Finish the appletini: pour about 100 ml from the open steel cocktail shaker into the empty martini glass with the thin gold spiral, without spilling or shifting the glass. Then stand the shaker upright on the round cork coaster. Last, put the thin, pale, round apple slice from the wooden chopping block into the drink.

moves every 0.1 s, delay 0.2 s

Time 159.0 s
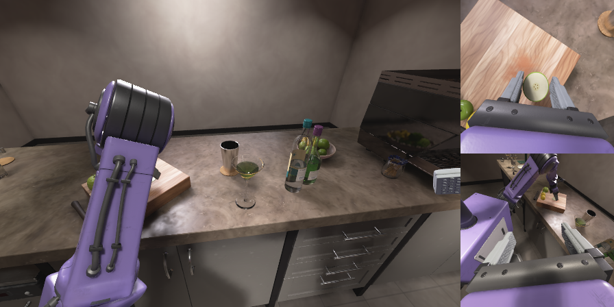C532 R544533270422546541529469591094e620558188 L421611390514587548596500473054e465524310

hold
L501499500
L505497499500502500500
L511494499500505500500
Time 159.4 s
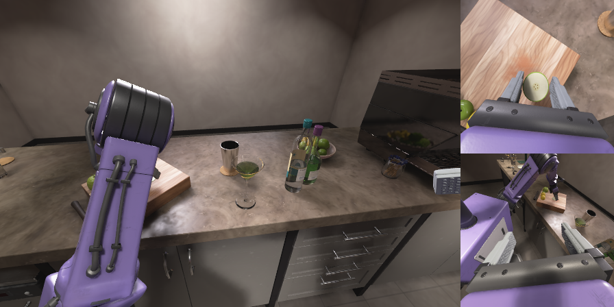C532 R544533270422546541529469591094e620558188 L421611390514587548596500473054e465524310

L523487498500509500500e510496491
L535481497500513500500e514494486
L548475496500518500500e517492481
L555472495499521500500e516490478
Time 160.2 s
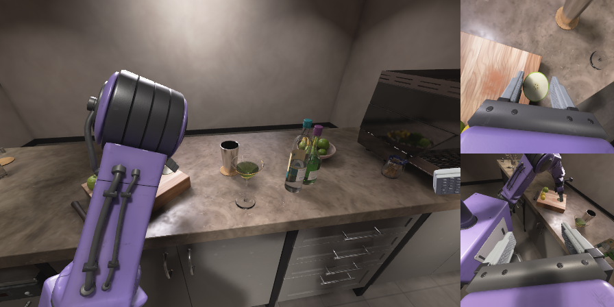C532 R544533270422546541529469591094e620558188 L445599388527587541583501444054e472521301

L560469494499523500500
L560469493499523500500
L559469493500524500500
L559470493500524500500e504498493
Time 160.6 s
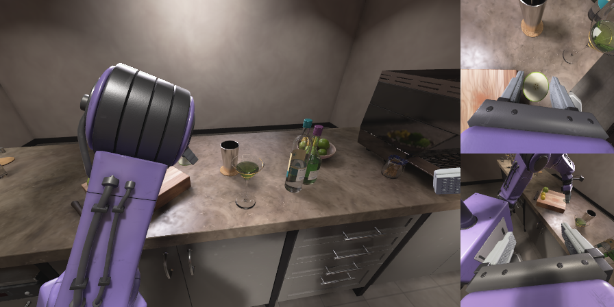C532 R544533270422546541529469591094e620557188 L465588386536588532565501424054e476518294

L560475493500524500500e505501497
L561482493499523500500e506503502
L562492493499523500500e507505506
L562500493499523500500e509507509
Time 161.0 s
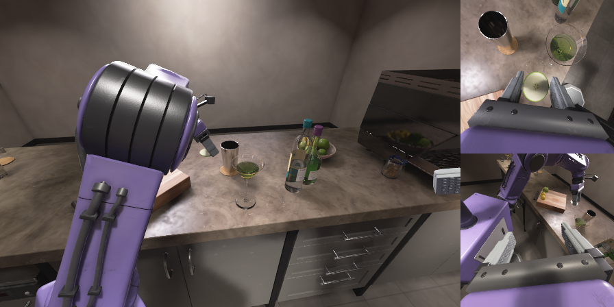C532 R544533270422546541529469591094e620557188 L486579384543588520541501409054e477517291

L558506493499522500500e510509511
L552509494500519499500
L539507496500514499500
L526505497500510499500
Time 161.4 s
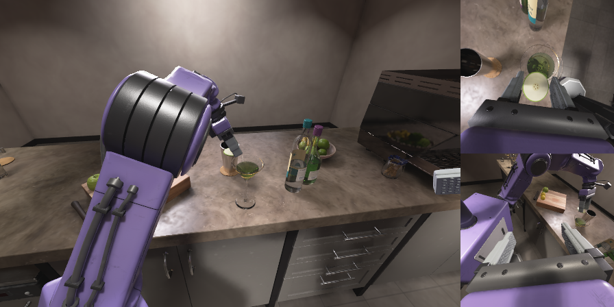C532 R544533270422546541529469591094e620558188 L506579382546588507515500401054e480520294

L514502498
hold
hold
hold
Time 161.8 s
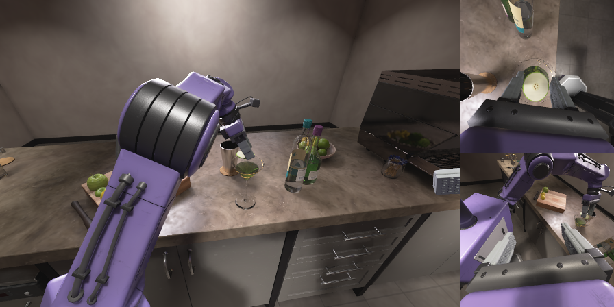C532 R544533270422546541529469591094e620558188 L515580381547588502504500400054e482522296

hold
L500502500
L500506501
L501512501
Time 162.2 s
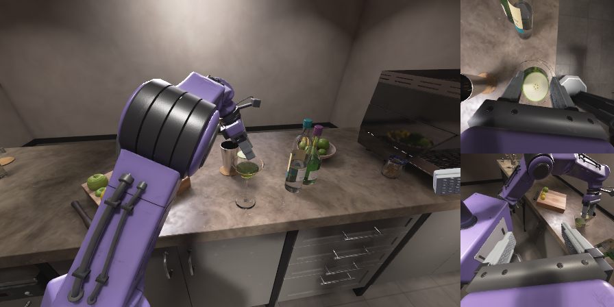C532 R544533270422546541529469591094e620558188 L516580380547588502504500400054e482522296

L502517501500500501500
L503521500
L503523500
L503520500
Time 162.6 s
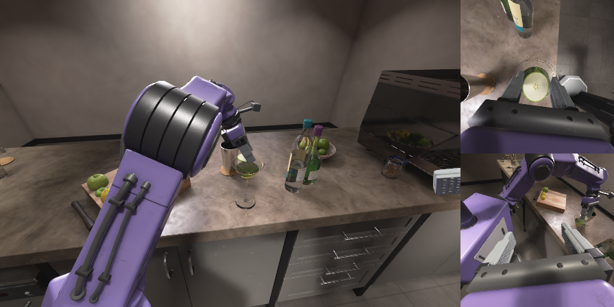C532 R544533270422546541529469591094e620558188 L516585381547588502504500400054e483523297

L502516500e507505502
L500510500
L500506500500499500512
hold
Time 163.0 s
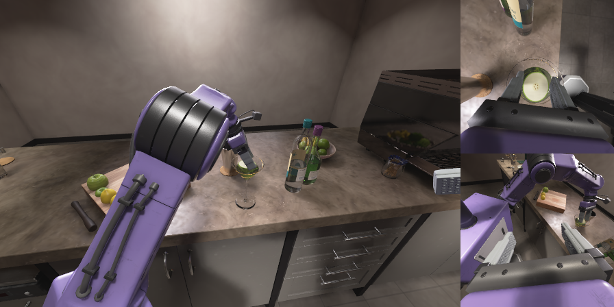C532 R544533270422546541529469591094e620558188 L517591381547588502504500400054e485524298

L500501500500500500500
hold
hold
hold
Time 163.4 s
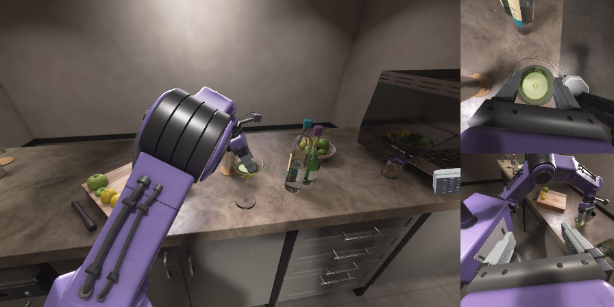C532 R544533270422546541529469591094e620558188 L517592381547588502504500400066e486525298

hold
hold
L499497500
L498494500
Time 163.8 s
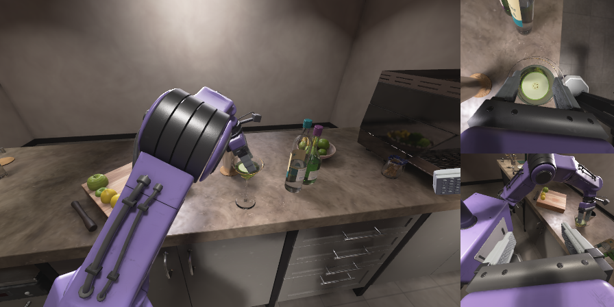C532 R544533270422546541529469591094e620558188 L517592381547588502504500400066e486525298

L497487499
L494481499
L489475499
L482471499
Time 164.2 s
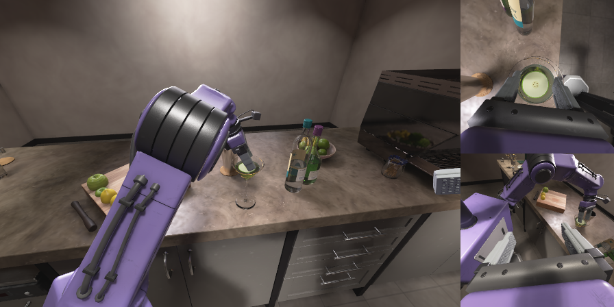C532 R544533270422546541529469591094e620558188 L516590381547588502504500400066e485524298

L472469499e484490495
L464468499500500500528e481489495
L461469498e480490496
L463472498e480491497
